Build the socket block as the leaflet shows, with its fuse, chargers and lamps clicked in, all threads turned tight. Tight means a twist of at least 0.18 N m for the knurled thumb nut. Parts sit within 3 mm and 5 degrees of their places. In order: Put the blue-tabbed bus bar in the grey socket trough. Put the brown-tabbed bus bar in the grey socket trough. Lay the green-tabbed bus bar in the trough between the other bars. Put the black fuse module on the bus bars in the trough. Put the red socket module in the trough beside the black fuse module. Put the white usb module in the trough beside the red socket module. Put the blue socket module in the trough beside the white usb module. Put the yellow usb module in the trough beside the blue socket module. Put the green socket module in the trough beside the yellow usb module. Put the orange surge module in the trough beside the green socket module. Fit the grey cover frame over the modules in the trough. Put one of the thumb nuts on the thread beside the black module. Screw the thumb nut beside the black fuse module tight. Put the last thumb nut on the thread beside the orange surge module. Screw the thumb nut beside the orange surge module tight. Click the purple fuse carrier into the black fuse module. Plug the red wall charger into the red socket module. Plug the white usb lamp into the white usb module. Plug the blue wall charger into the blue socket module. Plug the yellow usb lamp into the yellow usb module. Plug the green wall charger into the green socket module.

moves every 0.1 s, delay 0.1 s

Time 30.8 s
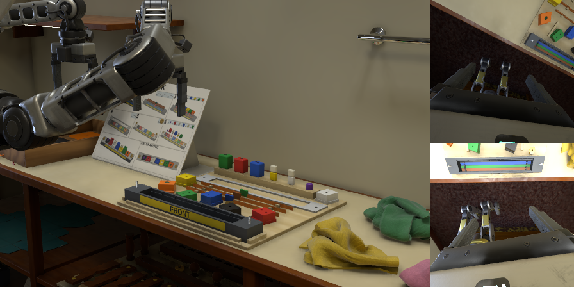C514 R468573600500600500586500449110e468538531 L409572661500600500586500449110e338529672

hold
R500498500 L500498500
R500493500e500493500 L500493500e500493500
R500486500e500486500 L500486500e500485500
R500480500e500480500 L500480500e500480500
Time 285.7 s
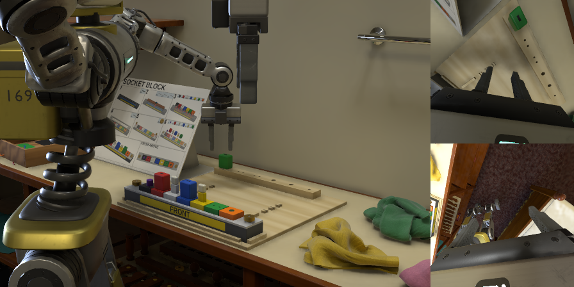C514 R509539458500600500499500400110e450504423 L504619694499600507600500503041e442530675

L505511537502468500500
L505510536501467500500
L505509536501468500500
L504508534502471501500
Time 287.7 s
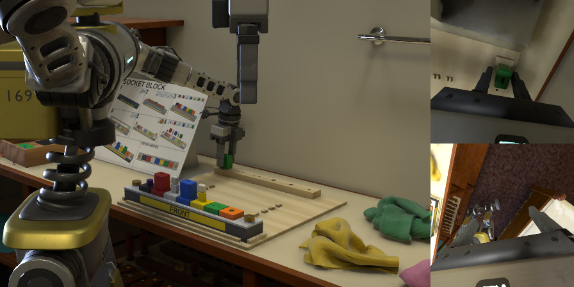C514 R509539458500600500499500400110e450504423 L508638720492599507566500575041e463555670

L500499500500500500460
hold
L500500500
hold
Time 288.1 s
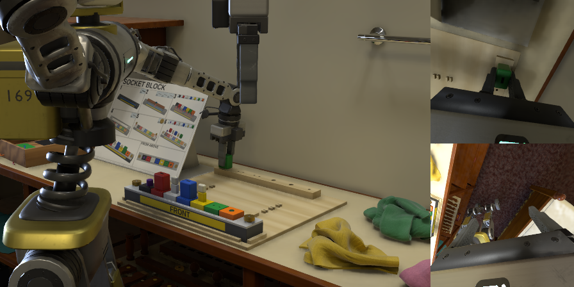C514 R509539458500600500499500400110e450504423 L508637720492599507566500575025e463555670

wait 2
L500496500
L500492500
L500488500
L500487499500501500500
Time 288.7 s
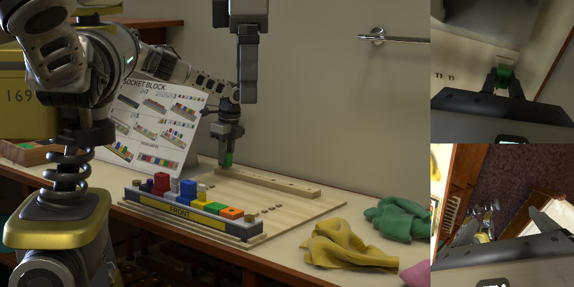C514 R509539458500600500499500400110e450504423 L508635720492599507566500575025e463554671

L500486496500504500500
L501486489500510500500
L500487478500519499500
L499489468501527498500
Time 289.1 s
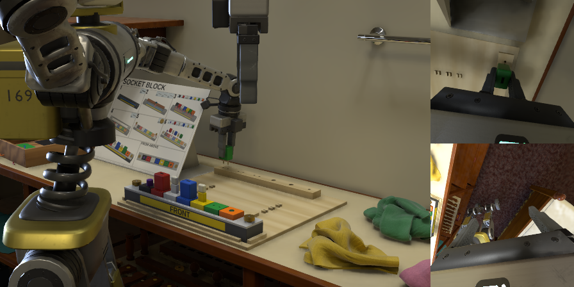C514 R509539458500600500499500400110e450503423 L508629715494599509577499563025e455546674

L499491463501531498500
L500493461500533499500
L500494461500534499500
L499495461500534498500e484482500
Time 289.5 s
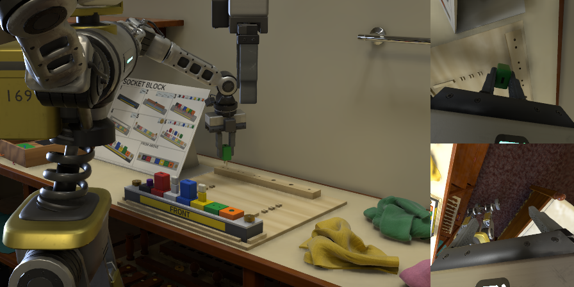C514 R509539458500600500499500400110e450503423 L507625699502599512598496519025e446535675

L500495460499533498500e486486499
L501495460499533498500e489490499
L500497460499533498500
L500497460499533498500
